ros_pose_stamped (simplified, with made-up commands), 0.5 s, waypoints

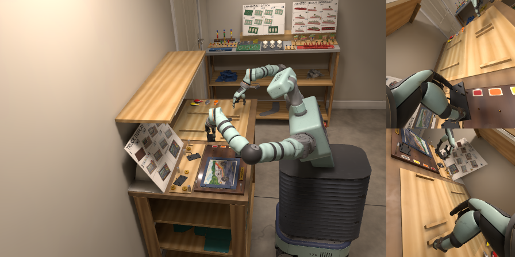R 482 -220 110, 0 0 -100, 82 58 0, 42, tips 13 2 105, 12 76 106, 5 37 62. L 598 138 114, 2 0 -100, -64 77 -1, 35, tips 12 -6 105, 13 -71 105, 5 -37 58. Base. Camera 272 1581 1085, 24 -82 -53, -97 -22 -10
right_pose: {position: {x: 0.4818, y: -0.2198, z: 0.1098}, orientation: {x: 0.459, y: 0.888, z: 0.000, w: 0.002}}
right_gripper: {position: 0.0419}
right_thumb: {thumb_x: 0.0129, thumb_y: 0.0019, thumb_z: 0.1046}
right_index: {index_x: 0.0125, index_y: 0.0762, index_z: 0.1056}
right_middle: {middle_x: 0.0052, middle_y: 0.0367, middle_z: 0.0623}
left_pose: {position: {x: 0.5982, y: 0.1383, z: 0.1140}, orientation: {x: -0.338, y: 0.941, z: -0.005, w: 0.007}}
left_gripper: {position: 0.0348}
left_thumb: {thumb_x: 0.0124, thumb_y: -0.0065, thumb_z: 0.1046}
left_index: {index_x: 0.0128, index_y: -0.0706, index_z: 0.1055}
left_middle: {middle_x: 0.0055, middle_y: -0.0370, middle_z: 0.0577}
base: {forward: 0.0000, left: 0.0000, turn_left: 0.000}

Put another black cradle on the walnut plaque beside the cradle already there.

right_pose: {position: {x: 0.4818, y: -0.2195, z: 0.1100}, orientation: {x: 0.459, y: 0.888, z: 0.000, w: 0.003}}
right_gripper: {position: 0.0418}
right_thumb: {thumb_x: 0.0127, thumb_y: 0.0023, thumb_z: 0.1046}
right_index: {index_x: 0.0126, index_y: 0.0758, index_z: 0.1056}
right_middle: {middle_x: 0.0052, middle_y: 0.0367, middle_z: 0.0624}
left_pose: {position: {x: 0.5010, y: 0.1594, z: 0.0934}, orientation: {x: -0.226, y: 0.974, z: -0.003, w: 0.004}}
left_gripper: {position: 0.0199}
left_thumb: {thumb_x: 0.0125, thumb_y: -0.0100, thumb_z: 0.1046}
left_index: {index_x: 0.0130, index_y: -0.0676, index_z: 0.1055}
left_middle: {middle_x: 0.0054, middle_y: -0.0370, middle_z: 0.0579}
base: {forward: 0.0000, left: -0.0001, turn_left: 0.000}
